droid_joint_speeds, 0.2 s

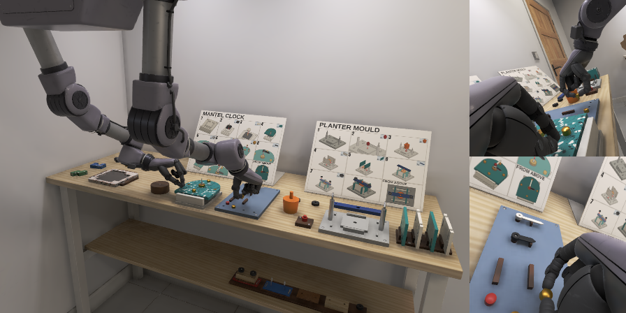R joints -11 -3 79 -18 -32 36, 401 -261 50, 6 13 -99, 92 -39 0, 3, tips 15 33 108, 22 57 109, 5 45 65, -12 43 57, -28 39 52. L joints 10 -5 51 80 -66 -99, 384 -25 66, 0 -65 -76, -43 69 -59, 0, tips 13 -44 124, 21 -51 125, 5 -44 71, -11 -41 63, -27 -38 57. Torso joints 790. Base. Camera -583 -649 511, 88 38 -28, 40 -92 2

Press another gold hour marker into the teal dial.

[0.05, 0.01, 0.16, 0.81, -0.11, -1.23, 1.00, 0.000, 0.000, 0.000, 0.000, 0.000, 0.000, 0.000, 0.000, 0.000, 0.000, 0.000, 0.000, 0.000, 0.000, 0.000, 0.00, 0.00, 0.00, 0.00, 0.00, 0.00, 1.00, -0.001, 0.016, 0.009, 0.002, -0.016, 0.008, 0.000, 0.000, -0.013, 0.000, 0.000, -0.013, 0.000, 0.000, -0.007, 0.000, 0.000, 0.000, 0.00]
